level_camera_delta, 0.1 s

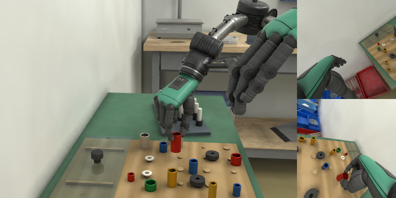R 66 331 748, 0 100 1, -78 1 -63, 10, tips 15 27 124, 15 62 125, 7 44 68, -10 40 61, -21 40 55. L 167 133 405, 0 100 -1, 100 0 -2, 96, tips 15 12 123, 21 -106 124, 4 -106 125, -13 -107 122, -28 -104 102. Base. Camera 1227, 0 31 95, 100 -1 0

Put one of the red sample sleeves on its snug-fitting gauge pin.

R506470539499500500490t501514496i502485495m500500497r500501497l500500498 L500500501 B500500500
